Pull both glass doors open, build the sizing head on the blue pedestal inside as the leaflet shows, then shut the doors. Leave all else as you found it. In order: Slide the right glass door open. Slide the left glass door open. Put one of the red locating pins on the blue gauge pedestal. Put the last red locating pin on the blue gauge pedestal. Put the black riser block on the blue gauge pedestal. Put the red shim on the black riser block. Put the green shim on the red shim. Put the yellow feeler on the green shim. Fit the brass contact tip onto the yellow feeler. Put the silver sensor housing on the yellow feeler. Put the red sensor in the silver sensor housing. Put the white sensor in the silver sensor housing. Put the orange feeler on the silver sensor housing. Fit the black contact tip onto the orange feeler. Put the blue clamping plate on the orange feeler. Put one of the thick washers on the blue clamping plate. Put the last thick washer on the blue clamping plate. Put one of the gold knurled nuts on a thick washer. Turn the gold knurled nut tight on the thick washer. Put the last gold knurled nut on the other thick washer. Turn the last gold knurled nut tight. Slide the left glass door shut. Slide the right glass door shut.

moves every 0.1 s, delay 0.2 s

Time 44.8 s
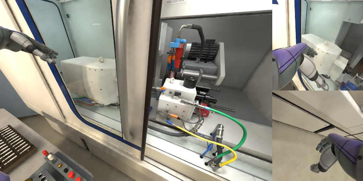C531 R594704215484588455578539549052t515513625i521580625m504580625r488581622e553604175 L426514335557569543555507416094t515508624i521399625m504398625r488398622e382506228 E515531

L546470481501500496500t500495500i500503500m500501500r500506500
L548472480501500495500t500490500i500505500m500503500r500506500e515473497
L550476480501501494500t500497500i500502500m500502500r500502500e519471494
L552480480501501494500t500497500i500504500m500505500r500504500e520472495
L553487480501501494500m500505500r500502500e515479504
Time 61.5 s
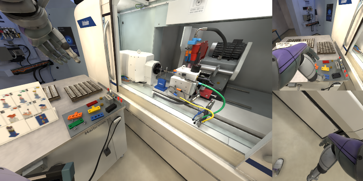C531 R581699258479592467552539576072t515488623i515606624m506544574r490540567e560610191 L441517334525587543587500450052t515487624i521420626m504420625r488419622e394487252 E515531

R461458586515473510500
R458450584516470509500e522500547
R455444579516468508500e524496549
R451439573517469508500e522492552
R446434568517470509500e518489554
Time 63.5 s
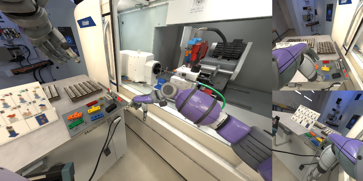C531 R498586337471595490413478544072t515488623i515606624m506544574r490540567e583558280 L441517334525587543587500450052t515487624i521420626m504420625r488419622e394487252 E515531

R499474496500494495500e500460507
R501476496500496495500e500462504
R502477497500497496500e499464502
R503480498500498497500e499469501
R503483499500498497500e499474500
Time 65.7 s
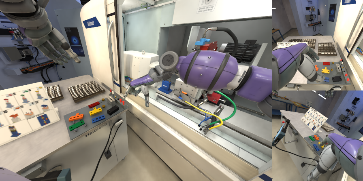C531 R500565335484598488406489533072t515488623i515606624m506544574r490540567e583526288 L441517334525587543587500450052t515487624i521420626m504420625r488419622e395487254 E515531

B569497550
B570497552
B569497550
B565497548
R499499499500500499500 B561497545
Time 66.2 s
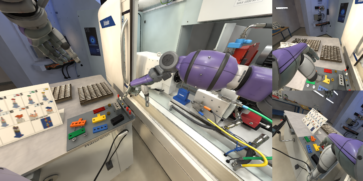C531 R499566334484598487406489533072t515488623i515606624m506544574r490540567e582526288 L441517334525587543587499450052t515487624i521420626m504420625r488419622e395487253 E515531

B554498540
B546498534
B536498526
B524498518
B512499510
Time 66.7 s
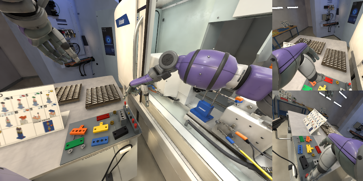C531 R500566334485598487406490533072t515488623i515606624m506544574r490540567e582526284 L441517334525587543587499450052t515487624i521420626m504420625r488419622e394487252 E515531

B508501497
B514504480
B524507466
R501503506 B528507464
B521505475
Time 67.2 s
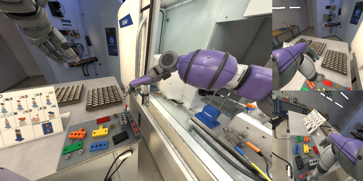C531 R500565335485598488406490533072t515488623i515606624m506544574r490540567e583526286 L441516334525586544587500450052t515487624i521420626m504420625r488419622e395487257 E515531

hold
hold
hold
hold
hold
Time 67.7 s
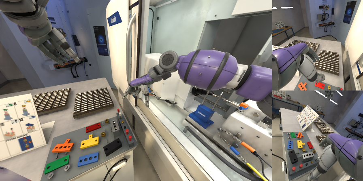C531 R500565335485598487406490533072t515488623i515606624m506544574r490540567e582526284 L441517334525587543587500450052t515487624i521420626m504420625r488419622e394487252 E515531

hold
hold
hold
hold
hold
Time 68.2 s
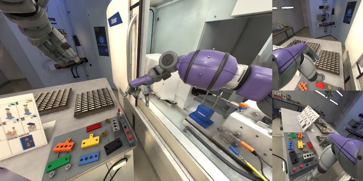C531 R500565334485598487406490533072t515488623i515606624m506544574r490540567e582526283 L441517334525587543587500450052t515487624i521420626m504420625r488419622e394487252 E515531

hold
R499513499t500510502i500496501
R498528498t500516502i500491502
R498543497t500517501i500489501
R497549498500499501500t500512500i500487500e500525501
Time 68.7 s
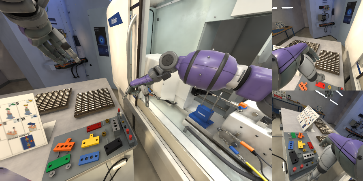C531 R499569334485598487406490533066t515493624i515603624m506544574r490540567e582529283 L441517334525587543587499450052t515487624i521420626m504420625r488419622e394487252 E515531

R497549498t500511500i500488500e499524501
R497545498t500513500i500487500
R498537498t500515500i500487500
R499527499t500511500i500488500
R500516499t500508500i500488500
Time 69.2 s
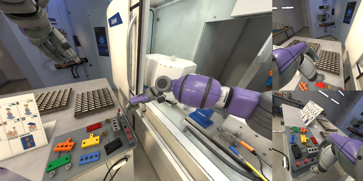C531 R498593333484598487406489532033t515515624i515583625m506544574r490540567e582541284 L441517334525587543587499450052t515487624i521420626m504420625r488419622e394487252 E515531

Rt501504499i501493499m500500499r500500499 L500500500
R500500500t500498500i500499500m500500501
Rt500499500i500499500m500500501
Rt501510498i501489498m500500499r500500499
Rt500501500i499500500m500500499r501500500
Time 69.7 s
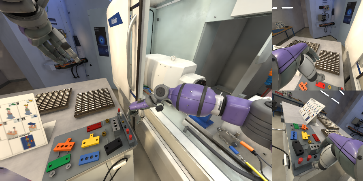C531 R498598333484598487406489532020t515523624i515571625m506543575r490540566e582544284 L441517334525587543587500450052t515487624i521420626m504420625r488419622e394487252 E515531

R499502499t500502500i500499500
R495511491t500508498i500493498m500500499r500500499
R491521482t500498501i500500501m500500501r500500501
R489526478t500502500i500498500m500500501r499500500e502506499
R490526479t499494501i499506501r500500501
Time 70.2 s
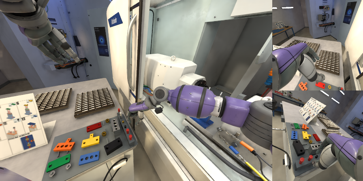C531 R496602329484598487406489532006t515532623i516563624m506543573r490540565e582545283 L441517334525587543587499450052t515487624i521420626m504420625r488419622e394487252 E515531

R493523485
R496520491
R498518496
R499516498
R500510500
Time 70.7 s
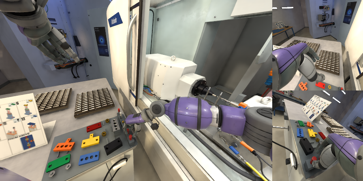C531 R493614322484598487406489532015t515526624i515568625m506543574r490540566e582550283 L441517334525587543587500450052t515487624i521420626m504420625r488419622e394487252 E515531

hold
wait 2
Rt500504500i500497500
hold
Ri500497500
Rt500503500i500497500
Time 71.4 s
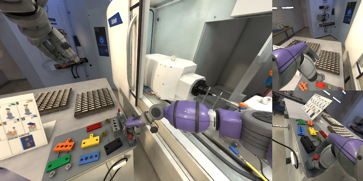C531 R493616322484598487406489532012t515528624i515567625m506543574r490540566e581551283 L441517334525587543587499450052t515487624i521420626m504420625r488419622e394487252 E515531

Rt500503500i500497500
Ri500497500
Rt500503500i500496500
Rt500498500
Rt500498500i500498500
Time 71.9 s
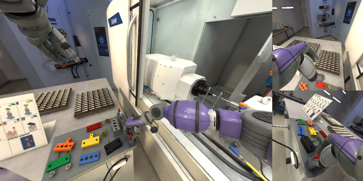C531 R493616322484598487406489532007t515531624i515563625m506543574r490540566e581551283 L441517334525587543587499450052t515487624i521420626m504420625r488419622e394487252 E515531

Rt501504499i501497499
Rt501509498i501494498m500500497r500500497
Rt501513497i501491497
Rt501511497i501491497m500500497r500500497
Ri502490497m500500497r500500497
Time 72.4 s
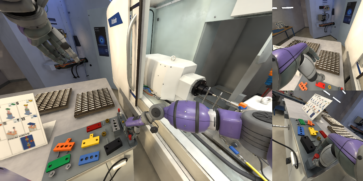C531 R493616322484598487406489532005t515532624i516561625m506544572r490540564e581551283 L441517334525587543587499450052t515487624i521420626m504420625r488419622e394487252 E515531

Rm500500497r500500497
Rm500500497r500500497
Ri501490497m500500497r500500497
R500494500
R500484500m500500497r500501498
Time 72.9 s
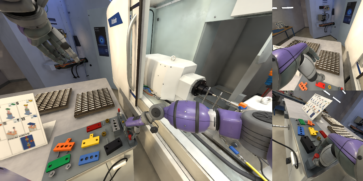C531 R493616322484598487406489532005t515533624i516561625m507544568r490540559e581551283 L441517334525587543587500450052t515487624i521420626m504420625r488419622e394487252 E515531

R500475500e502481501
R500470500m500500497r500501498e503479501
R504467501500502500500e507477499
R512466502499507499500
R521465505500513499500m500501499r500502499
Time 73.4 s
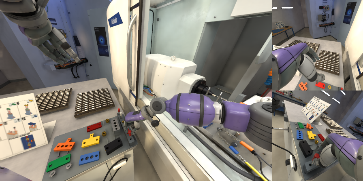C531 R493604323484598487406489533005t515533624i516561625m507544564r490541557e584543283 L441517334525587543587499450052t515487624i521420626m504420625r488419622e395487252 E515531

R528469506500517500500
R531474506500519500500
R531475507500519500500
R530475507499519500500e518469481
R530476507499520500500
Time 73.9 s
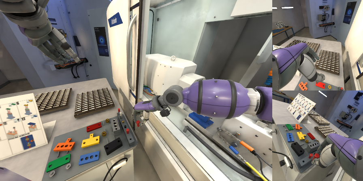C531 R506589326482598492420490558005t515533624i516561625m507545563r490543556e595528275 L441517334525587543587499450052t515487624i521420626m504420625r488419622e394487252 E515531

R530476507500520500500
R530477507500519500500
R530478506500519500500
R530480506499520499500
R530480506499520499500
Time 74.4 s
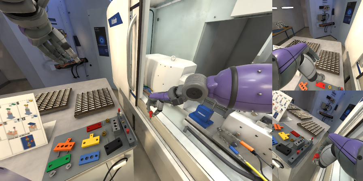C531 R522577330480598499445489583005t515533624i516561625m507545563r490543556e603515265 L441517334525587543587499450052t515487624i521420626m504420625r488419622e394487252 E515531

R529481506500519500500e508486483
R531483506500520500500
R531484505500520499500
R530484505500520499500
R529485505500519500500
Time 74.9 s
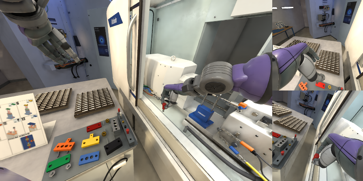C531 R538567333481598506477490597005t515533624i516561625m507545563r490543556e607509256 L441517334525587543587499450052t515487624i521420626m504420625r488419622e394487252 E515531

R528487504500519500500
R529489504500520499500e502491490
R527490504500520499500
R526491504500520499500
R526492504500520500500
